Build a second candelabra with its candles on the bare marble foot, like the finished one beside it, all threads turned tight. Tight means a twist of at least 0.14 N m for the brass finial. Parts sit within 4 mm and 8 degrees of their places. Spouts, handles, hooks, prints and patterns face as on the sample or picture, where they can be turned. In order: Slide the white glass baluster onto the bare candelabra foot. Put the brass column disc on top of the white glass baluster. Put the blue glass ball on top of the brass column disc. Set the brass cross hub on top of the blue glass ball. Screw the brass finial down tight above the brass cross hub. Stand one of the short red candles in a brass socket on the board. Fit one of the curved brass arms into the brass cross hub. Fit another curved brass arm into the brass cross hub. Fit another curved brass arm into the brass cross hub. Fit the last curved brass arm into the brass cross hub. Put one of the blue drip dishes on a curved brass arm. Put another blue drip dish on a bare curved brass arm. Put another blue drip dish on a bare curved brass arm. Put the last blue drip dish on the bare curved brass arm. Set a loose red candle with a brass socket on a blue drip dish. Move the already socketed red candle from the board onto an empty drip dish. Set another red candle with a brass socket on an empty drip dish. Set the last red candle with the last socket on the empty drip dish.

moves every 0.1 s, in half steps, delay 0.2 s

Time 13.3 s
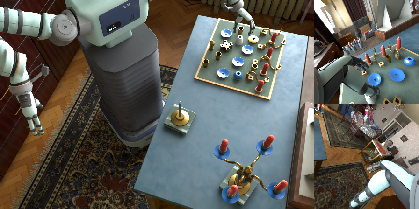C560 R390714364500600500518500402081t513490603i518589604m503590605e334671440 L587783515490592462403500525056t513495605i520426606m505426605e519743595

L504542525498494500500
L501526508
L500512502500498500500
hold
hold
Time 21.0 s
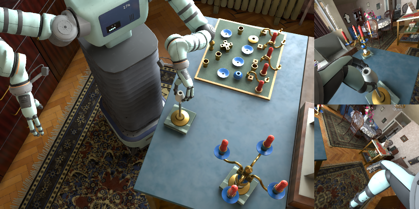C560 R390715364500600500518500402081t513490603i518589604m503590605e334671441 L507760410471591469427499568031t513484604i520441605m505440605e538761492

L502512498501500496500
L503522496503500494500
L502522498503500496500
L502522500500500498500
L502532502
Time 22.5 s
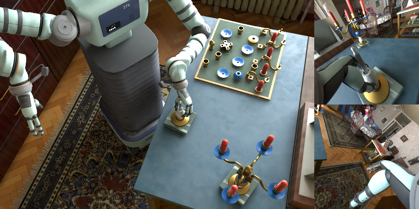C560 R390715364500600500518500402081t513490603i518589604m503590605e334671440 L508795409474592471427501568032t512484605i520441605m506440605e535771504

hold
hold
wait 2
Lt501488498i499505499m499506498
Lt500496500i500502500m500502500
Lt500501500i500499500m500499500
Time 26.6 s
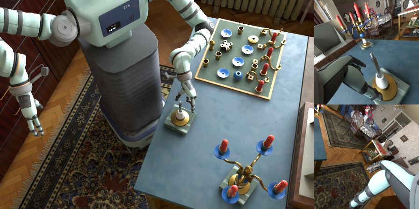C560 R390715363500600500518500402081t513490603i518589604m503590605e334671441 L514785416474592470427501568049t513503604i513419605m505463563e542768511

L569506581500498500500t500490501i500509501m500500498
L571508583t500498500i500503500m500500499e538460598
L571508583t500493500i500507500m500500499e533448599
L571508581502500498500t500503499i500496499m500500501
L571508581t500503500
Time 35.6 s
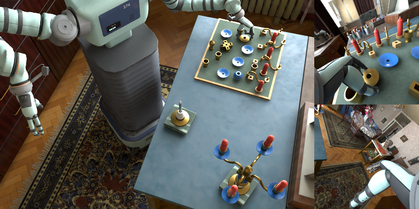C560 R390714364500600500518500402081t513490603i518589604m503590605e334671440 L596807525493593463401500517035t513493605i513430605m505463562e506780565

Lt500501500i500501500
Lt500495500i500506500m500500499
Lt501490500i501512499m500500497
Lt501486499i501514498
Lm500500497
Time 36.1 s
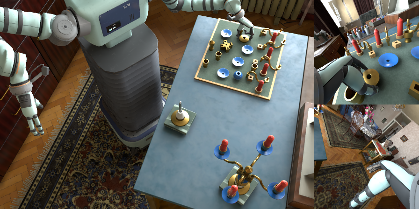C560 R390714364500600500518500402081t513490603i518589604m503590605e334671440 L596807525493593463401500517032t513492605i513432605m505463561e506780565

Lt501485498i501514498m500500497
hold
Lm500500497
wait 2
Lm500500498
hold
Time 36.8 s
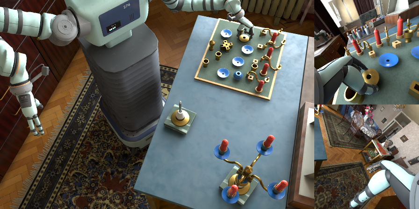C560 R390714364500600500518500402081t513490603i518589604m503590605e334671440 L596807525493593463401500517030t513491604i513433605m505463554e506780565

hold
L500500502m500499498
L500484502
L496466497500502500500
L480454476500510500500
L464450453498520500500
L450454436498526500500
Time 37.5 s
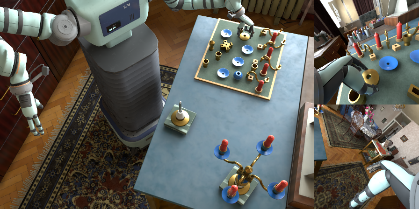C560 R391714364500600500518500402081t513490603i518589604m503590605e334671440 L594800522492593464402500520031t513491604i513433605m505462553e507779567

L442460425500530500500
L439466420500532502500
L439468418500534502500
L439468418498534500500
L439470418498534502500
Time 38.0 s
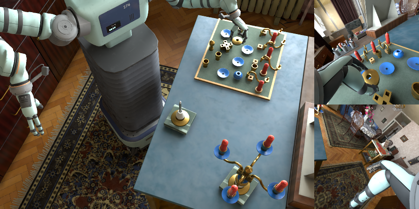C560 R390714364500600500518500402081t513490603i518589604m503590605e334671440 L578789502483593467411500546031t513491604i513433605m505462553e511777568

L439470418500534502500
L437470418500534500500
L437470418498534500500
L439470418498534502500
L439468418500534502500
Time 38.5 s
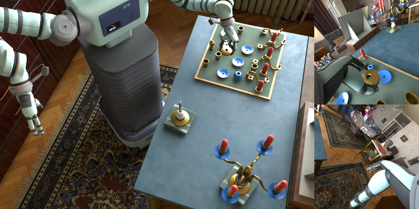C560 R390714364500600500518500402081t513490603i518589604m503590605e334671440 L561780480474593474430500572031t513491604i513433605m505462553e521776562

L437468418500534502500
L437470418498534502500
L437470418498532500500
L437468418498532500500
L437468420498534502500
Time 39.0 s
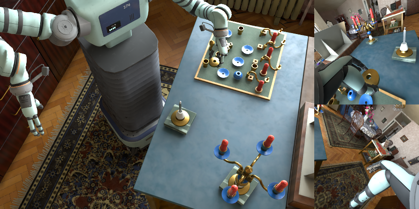C560 R390715364500600500518500402081t513490603i518589604m503590605e334671440 L544772457467593484455500590031t513491604i513433605m505462553e535774545

L437468420500534502500t500486499
L439470418500532500500
L439470418498532500500
L437468418498534502500
L435470418498534502500
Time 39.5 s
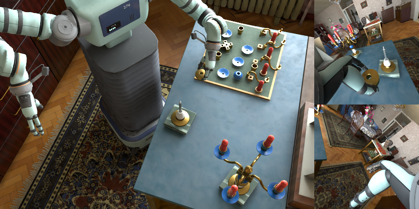C560 R390715364500600500518500402081t513490603i518589604m503590605e334671440 L527764435463593495485499599031t512491605i513433605m505462553e544768520

L437472418498532500500
L439478420498532500500
L442484427498530500500e475470408
L457498446498522500500
L473508467498514500500
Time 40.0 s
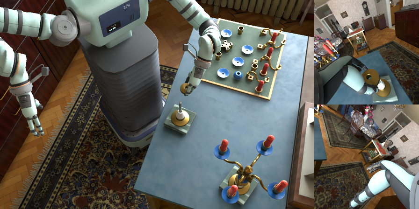C560 R390715363500600500518500402081t513490603i518589604m503590605e334671441 L510757414463593507516499599031t512491605i513433605m505462553e541759493

L488508486
hold
hold
hold
hold
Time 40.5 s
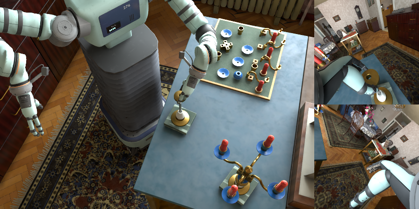C560 R390714364500600500518500402081t513490603i518589604m503590605e334671441 L507758409464593508522500598031t512491605i513433605m505462553e538759489

hold
hold
L501500504
hold
L501502504
hold
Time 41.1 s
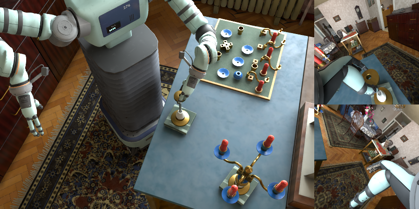C560 R390715364500600500518500402081t513490603i518589604m503590605e334671441 L507758409464593508522500598031t512491605i513433605m505462553e538759489

hold
L500512502502500500500
L500522502
L502528500502500498500
L502528500
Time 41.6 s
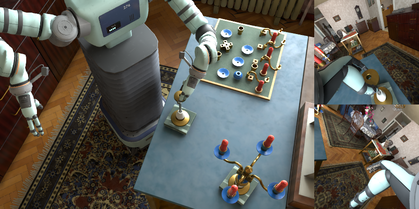C560 R390715364500600500518500402081t513490603i518589604m503590605e334671441 L507760409464593509522499598031t512491605i513433605m505462553e538760489

L500522502502500498500
L500518502
L502526502
L501536504
L499552504
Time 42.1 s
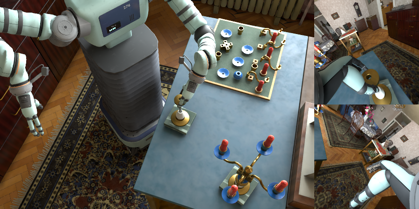C560 R390715364500600500518500402081t513490603i518589604m503590605e334671441 L507767409465593511522497598031t512491605i513433605m505462553e536762491

L500562502
L502564502
L502560502
L499544504
L499528504
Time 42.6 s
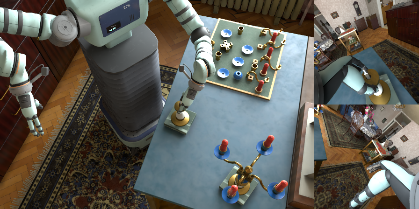C560 R390715364500600500518500402081t513490603i518589604m503590605e334671441 L507782409465593511522497598031t512491605i513433605m505462553e532769495

L500514502
Lt502486498
hold
hold
Lt501493500i501507500
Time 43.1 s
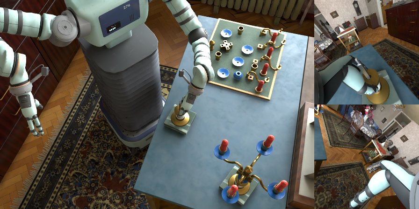C560 R390715364500600500518500402081t513490603i518589604m503590605e334671441 L507787409465593511522497598031t512491605i513433605m505462553e531770496

Lt499500500i500501500
Lt499501500i500499500
Lt500501500i500499500
Lt500502500i500498500
Lt500503500i500498500
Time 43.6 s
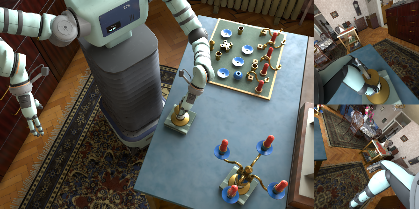C560 R390715364500600500518500402081t513490603i518589604m503590605e334671441 L507787409465593511522497598034t512493604i513431605m505462553e531770496

Lt500506500i500493500m500501504
Lt500504500m500500505
Lm500500505
Lm500500505
L506492503m500500504
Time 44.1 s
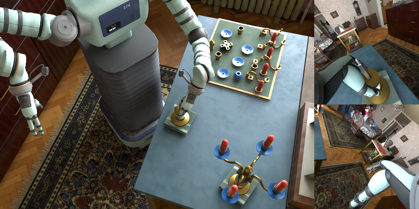C560 R390715364500600500518500402081t513490603i518589604m503590605e334671441 L507787409465593511522497598042t512498605i513424605m505463557e531770496

L512474500m500501504
L514462498
L517458497
L513468498
L506484501
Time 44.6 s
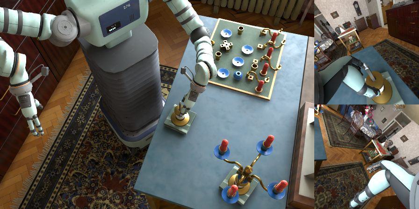C560 R390715364500600500518500402081t513490603i518589604m503590605e334671441 L510779408465593511522497598042t512498604i513424605m505464562e534766494

hold
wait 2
Li500499500m500500501
L500502502t500503500i502496500m500499510
Lt500507500i504491500m499490528
Lt501510499i505489499m499465540
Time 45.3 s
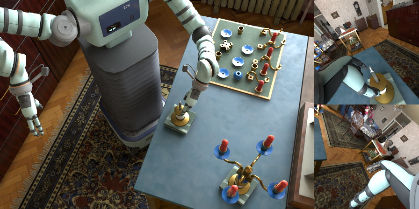C560 R390715364500600500518500402081t513490603i518589604m503590605e334671441 L511777408465593511522497598043t512499605i513423605m505464564e535765493

Lt501510499i506492499m500453533
Li504496499m501457516
Lm501474502
hold
hold
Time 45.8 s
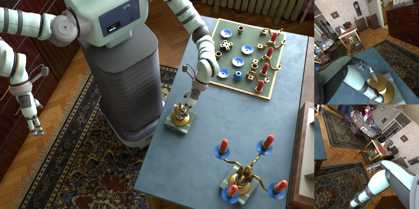C560 R390715364500600500518500402081t513490603i518589604m503590605e334671441 L511777408465593511522497598081t513510603i520411604m505415606e535765493

hold
hold
L500500502496502501500
L498498502491508503500
L496496501487512504500e503500505
L494492501481514505500e507500509
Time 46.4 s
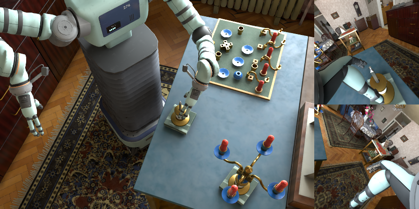C560 R390715364500600500518500402081t513490603i518589604m503590605e334671441 L510777407464593509523499597081t513511603i520411604m505411605e535766493

L494486501474516508500e508500514
L492482499468518509500e509500516
L492476497462520510500e511502518
L496470497455518512500e513504520
L501462496451512516500e512504526
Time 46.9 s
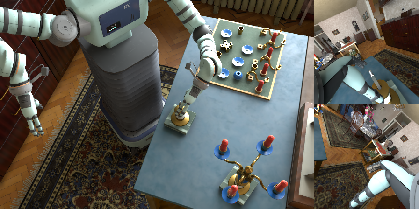C560 R390715364500600500518500402081t513490603i518589604m503590605e334671441 L508773406459591493537523590081t513511603i520411604m505411605e537766498

L507452495446506517500e511502528
L517444497442500516500e513502531
L531440495440490518500e515504533
L547438496442480518500e512502535
L565440497446468519500e512502537
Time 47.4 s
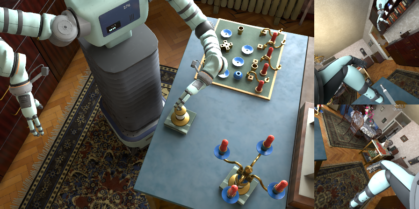C560 R390715364500600500518500402081t513490603i518589604m503590605e334671441 L510759403447571455536568564081t513511603i520411604m505411605e540768506

L586446499454456520500e512500539
L605460502464446520500e513500541
L620478509477438518500e513498543
L631506515491434517500e511498543
L636534524508432514500e511496543
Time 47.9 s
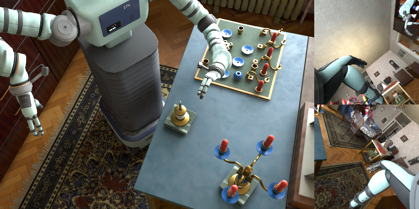C560 R390715364500600500518500402081t513490603i518589604m503590605e334671441 L533744401465536413503593537081t513511603i520411604m505411605e543768518

L632562535526434513500e511494544
L620588547540440513500e511490544
L600608558555450512500e511488543
L577620572565462511500e511488541
L555620583571476510500e511486541
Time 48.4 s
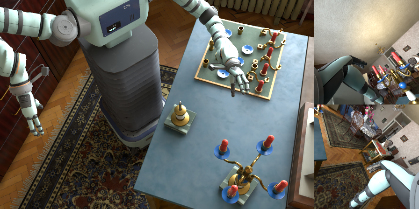C560 R390714364500600500518500402081t513490603i518589604m503590605e334671441 L570759410513553416468582547081t513511603i520411604m505411605e546767530

L539600590569490510500e514480537
L535568591563500509500e517474533
L529538588556510506500e520470528
L520514581548520506500e520468526
L509502575539528509500e520468524
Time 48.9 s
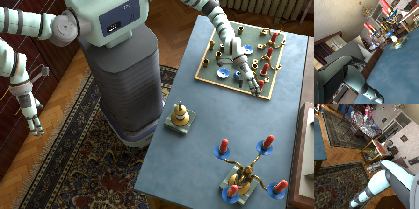C560 R390714364500600500518500402081t513490603i518589604m503590605e334671441 L583786434516592465456539581081t513511603i520411604m505411605e549762541

L498492567533532508500e519468522
L492484559527536507500e515470519
L489478553519538507500e513472517
L486478546513536506500e512474514
L485476538509534506500e512476512
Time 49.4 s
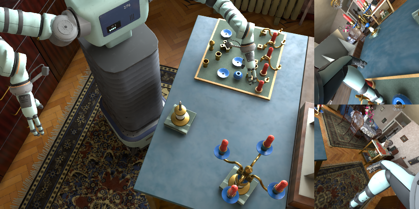C560 R390714364500600500518500402081t513490603i518589604m503590605e334671440 L584785454505600493482507598081t513511603i520411604m505411605e552755547

L486476532508530503500e511478508
L487480526504526503500e509482508
L490482521502522502500e507484505
L493488515502516502500
L497492508500508502500
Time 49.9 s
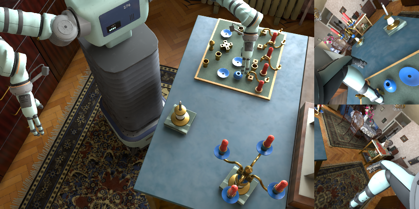C560 R390715364500600500518500402081t513490603i518589604m503590605e334671440 L580779464501600500512500599081t513511603i520411604m505411605e554750551

L497498504
L498502502500500500500
hold
hold
L500518502t500494501i500501500m500502500
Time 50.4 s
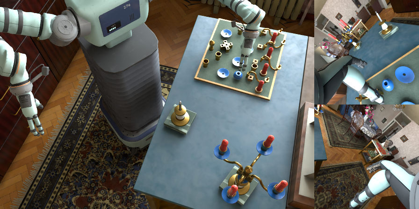C560 R390714364500600500518500402081t513490603i518589604m503590605e334671440 L579777465500600500517500599081t513511603i520411604m505411605e554750551

L500538502t500488501i500507501m500508500
L500558502t499486501i500512501m500513500
L500570502t499493500i500513500m500513500
L498562500t500495500i500505500m500505500
L498546502t500498500
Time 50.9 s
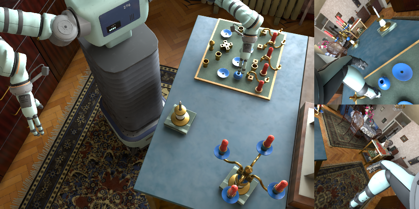C560 R390714364500600500518500402081t513490603i518589604m503590605e334671440 L579789465500600500517500599063t513498604i520422605m505422605e551755550

L500524502t500493500i500501500m500502500
Lt500499500
hold
Li500501500
L500504502
L498514502502502498500e497508493
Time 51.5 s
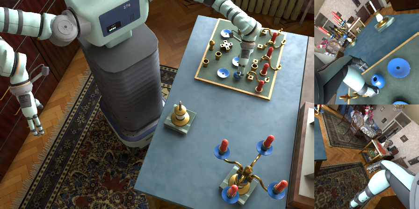C560 R390714364500600500518500402081t513490603i518589604m503590605e334671440 L579794465500600500517500599057t513495604i520425605m505426605e549758550

L498526500
L500536500
L500540502
L500534502
L498524502
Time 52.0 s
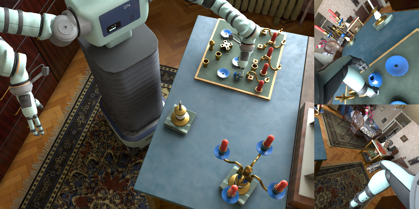C560 R390714364500600500518500402081t513490603i518589604m503590605e334671440 L579801465500600501518499598057t513495604i520426605m505426605e547762548

hold
L500504502
hold
hold
Lt500497500i500503500m501503500
Lt500494500i500505500m501505500
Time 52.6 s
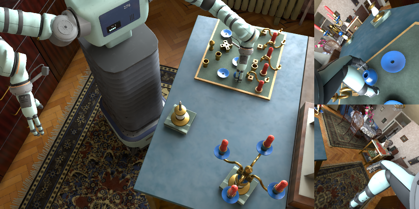C560 R390714364500600500518500402081t513490603i518589604m503590605e334671440 L579805465501600501518499598057t513495604i520426605m505426605e546763547

Li500505500m500505500
Lt500495500i500505500m500505500
Lt500495500i500505500m500505500
Li500505500m500505500
Lt500496500i500505500m500505500
Lt500496500i500505500m500505500
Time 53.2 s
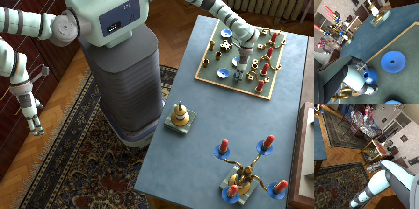C560 R390714364500600500518500402081t513490603i518589604m503590605e334671440 L579805465501600501518499598042t513488604i520433605m506433605e546763547

Lt499500500i500501500m499500500
Lt500495500i500501500m500501500
Lt501491499i500503500m500503499
Lt501488498i499504499m500505498
Lt501490498i499505499
